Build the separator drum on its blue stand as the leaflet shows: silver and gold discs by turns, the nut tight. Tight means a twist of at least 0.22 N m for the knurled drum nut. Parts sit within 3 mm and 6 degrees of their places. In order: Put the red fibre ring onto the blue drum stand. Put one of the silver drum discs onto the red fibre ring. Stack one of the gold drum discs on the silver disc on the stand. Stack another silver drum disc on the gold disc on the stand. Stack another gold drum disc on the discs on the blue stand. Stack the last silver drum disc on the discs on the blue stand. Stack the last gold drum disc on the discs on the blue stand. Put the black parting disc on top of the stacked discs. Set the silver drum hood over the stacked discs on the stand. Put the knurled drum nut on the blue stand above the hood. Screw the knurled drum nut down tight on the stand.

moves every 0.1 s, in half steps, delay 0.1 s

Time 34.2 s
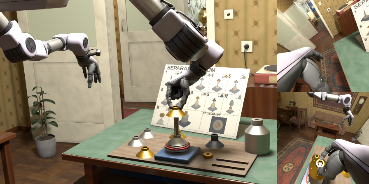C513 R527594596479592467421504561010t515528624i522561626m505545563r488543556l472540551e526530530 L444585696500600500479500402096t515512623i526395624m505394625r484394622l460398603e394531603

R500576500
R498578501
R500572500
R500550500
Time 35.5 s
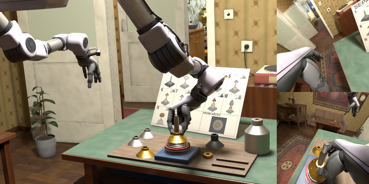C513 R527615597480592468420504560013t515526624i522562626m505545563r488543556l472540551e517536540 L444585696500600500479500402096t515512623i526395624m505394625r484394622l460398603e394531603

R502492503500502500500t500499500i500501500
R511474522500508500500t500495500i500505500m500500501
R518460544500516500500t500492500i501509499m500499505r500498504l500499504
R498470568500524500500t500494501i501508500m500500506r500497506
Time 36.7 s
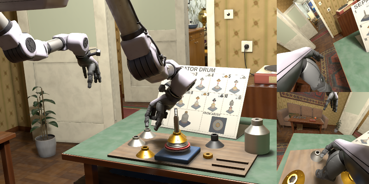C513 R503618627468592479453503588023t515520624i523573626m505543574r489540565l473538559e499543550 L444585696500600500479500402096t515512623i526395624m505394625r484394622l460398603e394531603

R436528542502522499500
R463520524
R487514509
R500508500
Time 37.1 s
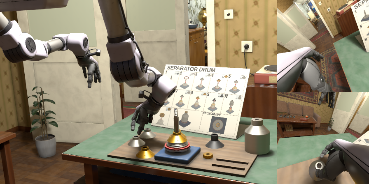C513 R490624636465593485467503594023t515520624i523573626m505543574r489540566l473538559e488545554 L444585696500600500479500402096t515512623i526395624m505394625r484394622l460398603e394531603

hold
hold
hold
R502510499
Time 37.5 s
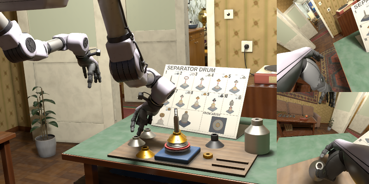C513 R490625636466593485467503594023t515520624i523573626m505543574r489540566l473538559e487545555 L444585696500600500479500402096t515512623i526395624m505394625r484394622l460398603e394531603

R502522499500502500500
R500526500
R500522500t500502500i500497500
R500514500t500505500i500494500
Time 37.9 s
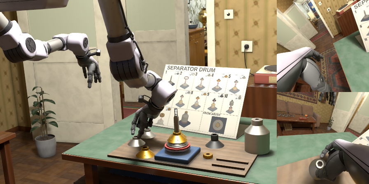C513 R490628636466593485468503595023t515520624i523573626m505543574r489540566l473538559e488545557 L444585696500600500479500402096t515512623i526395624m505394625r484394622l460398603e394531603

R500506500i500494500
R500502500t500504500i500494500
R500502500500502500500t500504500i500494500
Rt500504500i500494500
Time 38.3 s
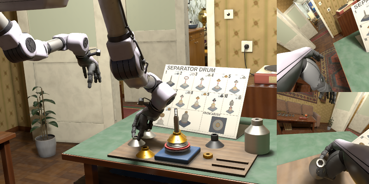C513 R490630636466593486468503595014t515525624i522565626m505543574r489540566l473538559e488545558 L444585696500600500479500402096t515512623i526395624m505394625r484394622l460398603e394531603

R500500500500504500500t500505500i500493500
R500500500500504500500t500505499i499493498
R500498497500504500500t501512497i499487495m500500497r500500498l500500498
R500478497500504500500t502518494i499483492r500500497
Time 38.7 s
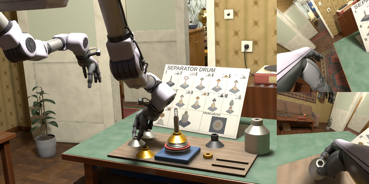C513 R490630636465593486470503595011t515527625i522562626m505543574r489540565l473538559e487545557 L444585696500600500479500402096t515512623i526395624m505394625r484394622l460398603e394531603

R502454496500506500500i499484493m500500497r500500497l500500497
R512430486500510500500t503519494i499482493m500500497r500500497
R525414474500514500500m500500497r500500497l500500498
R539412459500518500500t504518495m500500497r500500497l500500498
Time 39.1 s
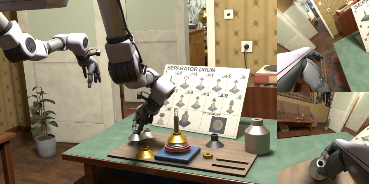C513 R492620634465593489476503597009t514528624i522562626m505543569r489540561l473538556e488547545 L444585696500600500479500402096t515512623i526395624m505394625r484394622l460398603e394531603

R548416450498520501500
R550420443500520503500m500500497r500501497l500501498
R553422444500518503500
R554422442501518502500m500500497l500501498
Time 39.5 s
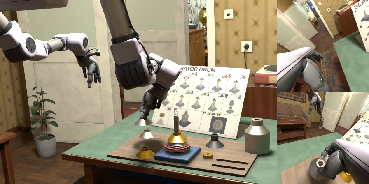C513 R501602624464593494490503599009t514528624i522562626m505543566r488541558l473539554e498544526 L444585696500600500479500402096t515512623i526395624m505394625r484394622l460398603e394531603

R554424442500518500500m500501498r500501499l500501498
R557426438498520501500
R559434435500520503500
R565454430501520502500t504518495m500501499r500501499l500501499
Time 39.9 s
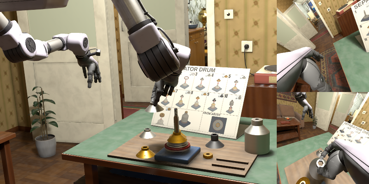C513 R512587612463593498503503600010t514528624i522562626m505544563r488542556l472540552e519528507 L444585696500600500479500402096t515512623i526395624m505394625r484394622l460398603e394531603

R569474425501518502500
R565492430498516501500
R554500442498514501500
R532506466501508502500
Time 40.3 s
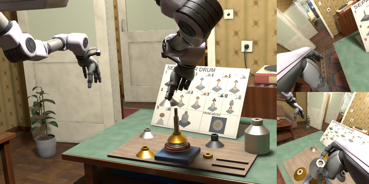C513 R525582598463593503515503599010t514528624i522562626m505545562r488543556l472541551e540500498 L444585696500600500479500402096t515512623i526395624m505394625r484394622l460398603e394531603

R511508484
hold
R498504501
hold
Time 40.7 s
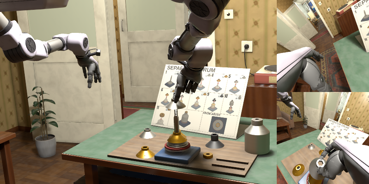C513 R527583595462592505518502598010t514528624i522562626m505545562r488543556l472541551e541497498 L444585696500600500479500402096t515512623i526395624m505394625r484394622l460398603e394531603

hold
R503524500500506500500
R501550502498510501500
R496566501498508501500
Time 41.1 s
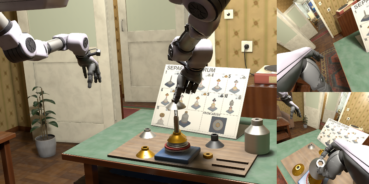C513 R528585595463593505519502598010t514528624i522562626m505545562r488543556l472541551e539500497 L445585696500600500479500402096t515512623i526395624m505394625r484394622l460398603e394531603

R498566501t505518495
R503566500
R502568499
R500572500
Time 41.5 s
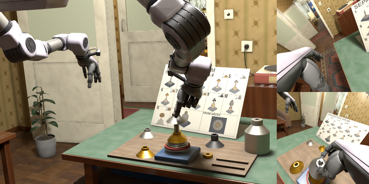C513 R528600595462592506522503597010t515528624i522562626m505545562r488543556l472541551e523521498 L444585696500600500479500402096t515512623i526395624m505394625r484394622l460398603e394531603

R498566501
R498546501
R500522500
hold
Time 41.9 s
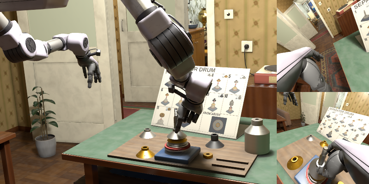C513 R528612595462592506522503597010t515528624i522562626m505545562r488543556l472541551e517528502 L444585696500600500479500402096t515512623i526395624m505394625r484394622l460398603e394531603

hold
hold
Rt501509498i499490497
R499500498t499500500i500499500
Rt500499500i500501500
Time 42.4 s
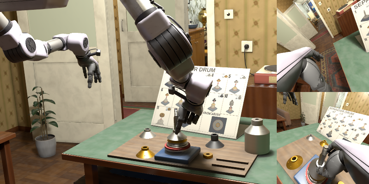C513 R528612595462592506522503597011t515527624i522562626m505545562r488543556l472541551e517528502 L444585696500600500479500402096t515512623i526395624m505394625r484394622l460398603e394531603

R499500498500498500500
Rt501500500i500501500
R504494499500502500500t500499500
R524474499500506500500t500495500i500505500m500500501r500500501
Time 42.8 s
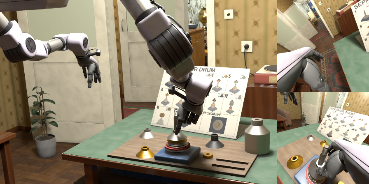C513 R528612595462592505522503598014t515526624i522564626m505545562r488543556l472541551e517527502 L444585696500600500479500402096t515512623i526395624m505394625r484394622l460398603e394531603

R545458504500510500500t500492500i501509500m500499505r500498505l500498504
R550472538500516500500t500494500m500499506r500499505l500499504
R536502576500520500500t500499500m500500506r500499505l500499504
R512526603500520500500m500500506r500499505l500499504
